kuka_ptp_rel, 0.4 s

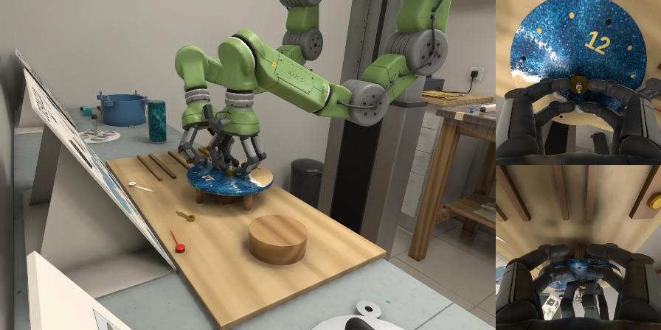R joints -11 -13 56 61 163 121 -25, 484 -16 56, 1 43 -90, -100 2 0, 23, tips 18 -20 131, 18 19 130, -18 19 131, -18 -20 131. L joints -18 -5 40 80 63 -151 -168, 468 75 65, 1 0 -100, 37 -93 0, 22, tips 18 19 131, 18 -18 131, -18 -12 129, -18 12 128. Torso joints 722. Base. Camera 851 661 340, -54 -76 -35, -83 56 6

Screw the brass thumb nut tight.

R: GRIP(23.1)
L: PTP_REL {A1 0.05, A2 -0.06, A3 -0.06, A4 0.16, A5 -0.03, A6 0.02, A7 -0.29}
L: GRIP(28.1)
L: SET_thumb({thumb_x 0.0, thumb_y 8.7, thumb_z 1.9})
L: SET_index({index_x -1.0, index_y -11.7, index_z 2.7})
L: SET_middle({middle_x 0.0, middle_y -4.4, middle_z 0.2})
L: SET_ring({ring_x 0.0, ring_y 4.8, ring_z 0.3})
